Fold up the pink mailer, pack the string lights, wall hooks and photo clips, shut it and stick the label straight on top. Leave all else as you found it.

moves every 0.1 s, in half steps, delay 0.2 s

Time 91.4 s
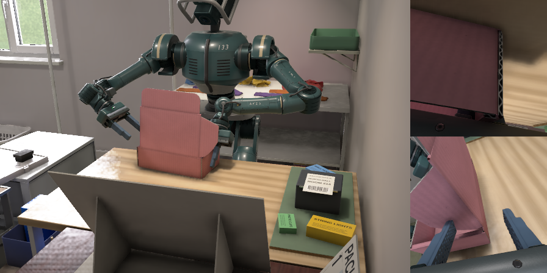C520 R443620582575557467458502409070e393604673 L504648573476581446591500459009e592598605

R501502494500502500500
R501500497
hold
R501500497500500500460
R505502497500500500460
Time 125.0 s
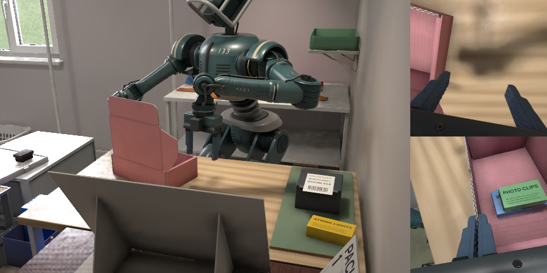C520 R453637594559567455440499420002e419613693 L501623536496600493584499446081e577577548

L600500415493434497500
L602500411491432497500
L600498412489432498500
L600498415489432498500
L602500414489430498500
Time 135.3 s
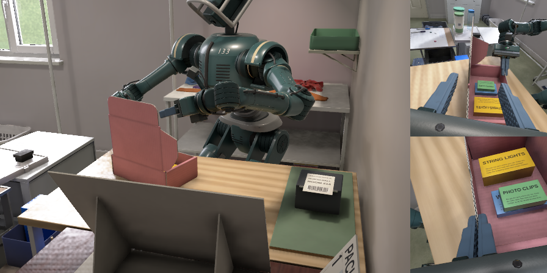C520 R453637594559567455440499420002e419613693 L476586531427534560565506576060e569585548

L472506519
L488504508500500500500
L498502501
hold
L495502503500500500460
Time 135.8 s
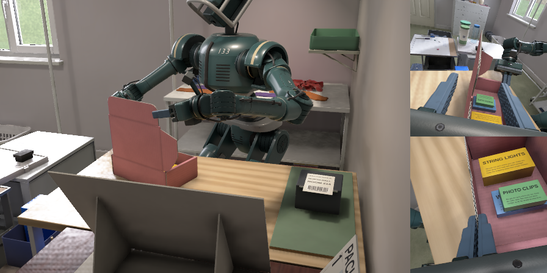C520 R453637594559567455440499420002e419613693 L471586533423526559561499580060e568588548

L467510519502500499460
L442518536502500499460
L453514531502500499460
L482506512500500500460
L500500500500500500467
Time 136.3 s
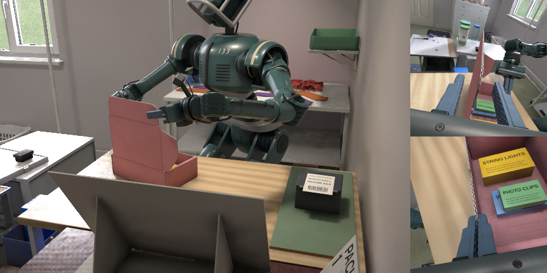C520 R453637594559567455440499420002e419613693 L463588538424525559561498579037e565590549

hold
hold
hold
hold
hold
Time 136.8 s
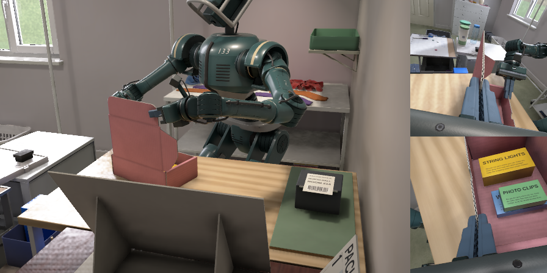C520 R453637594559567455440499420002e419613693 L462589538423526559561498580002e564591549

L508502509471500521500
L514504517444500542500e556512509
L517508522430500551500
L515512519429500552500
L514516517428500554500
L512520514430500553500
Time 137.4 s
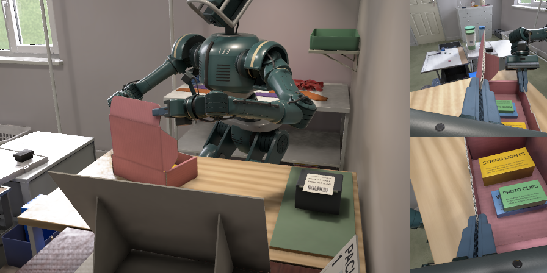C520 R453637594559567454440499420002e419613693 L465590542416523549554543572002e576594551

L510524512430500553500
L508526509430500553500
L506528506430500553500e511556531
L504528502431500552500
L500528500430500551500
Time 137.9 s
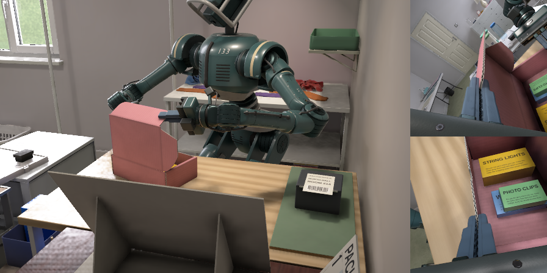C520 R453637594559567454439499420002e419613693 L468595546408508539520594527002e584606558

L499526496435500547500
L499518496459500532500
L499508496484500513500
hold
hold
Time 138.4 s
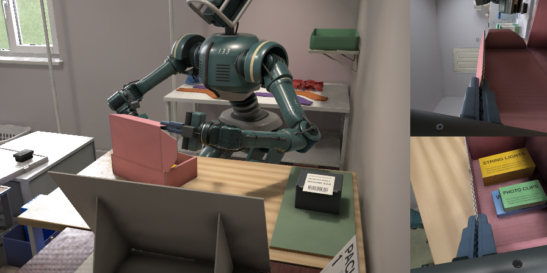C520 R453637594559567454439499420002e419613693 L468600546408493539484596479002e580619565

L502502499500500500540
L502502499500500500540
L502502499500500500540
L500502500502500499540
L500502500502500499540
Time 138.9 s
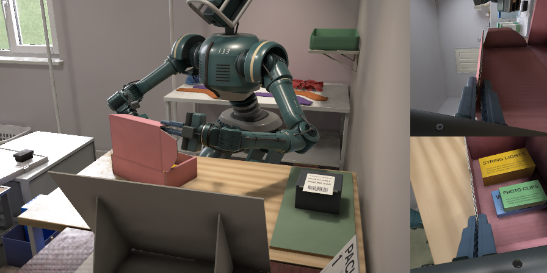C520 R453637594559567454439499420002e419613693 L468600546408493539483596477013e580619565

L500502500500500500537
L500502500500500500500
hold
hold
hold
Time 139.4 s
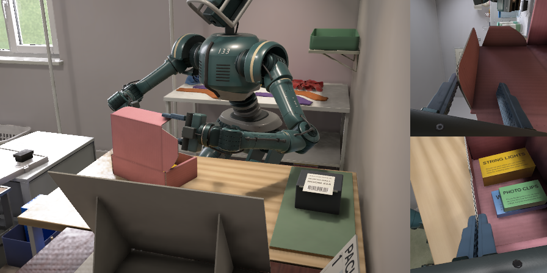C520 R453637594559567454439499420002e419613693 L468601546408493538483596478059e580619566

L504500499502500499500
L527498490507500496500
L553496479511502491500
L565498472504506492500e542470494
L563502468489512498500
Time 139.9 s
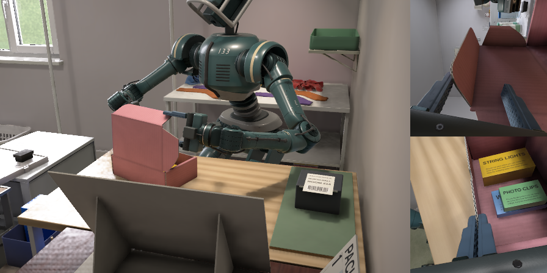C520 R453637594559567454439499420002e419613693 L470601545408493538484597480069e582618566

L552508463460522512500
L545512459433532522500
L536520453418540528500
L529526450410542528500
L509534448412534522500
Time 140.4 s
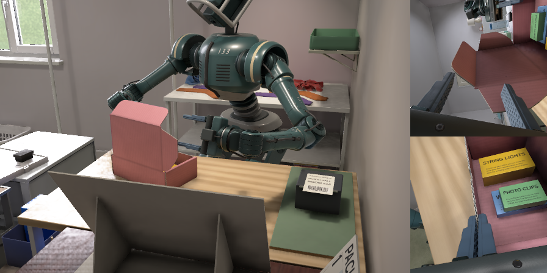C520 R453637594559567454439499420002e419613693 L485602536415500552476589461069e582614562

L490540444411526518500
L469548439407520511500
L453552435407516508500
L442550445421512504500
L437542462444508499500
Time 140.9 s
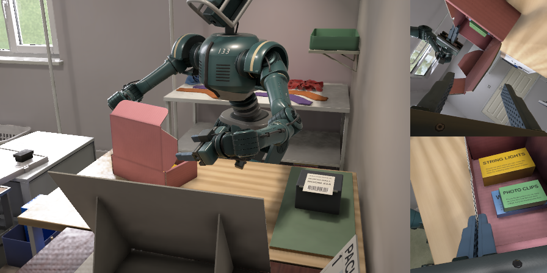C520 R453637594559567454439499420002e419613693 L486611521429534562446530422069e561602552

L438528493476504492500
L446514523501502490500
L475506543506500491500e511518505
L508500552505498497500e557538506
L521498558e571542510
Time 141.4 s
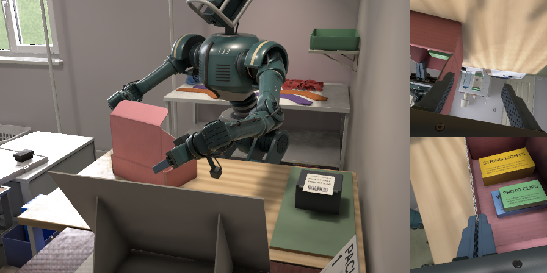C520 R453637594559567454439499420002e419613693 L470620517436557551439502421069e548597552

L510496563
L489498560
L470498556
L453498545
L448498534
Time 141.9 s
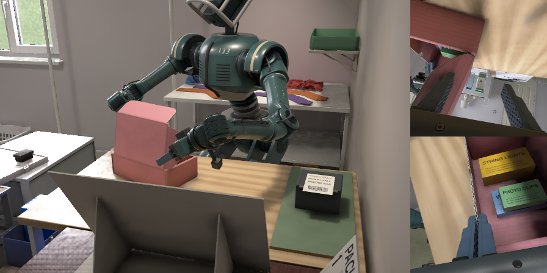C520 R453637594559567454440499420002e419613693 L473620530436558550440503420069e560605554

L463500520
L483500507
hold
hold
L495500503500500500460
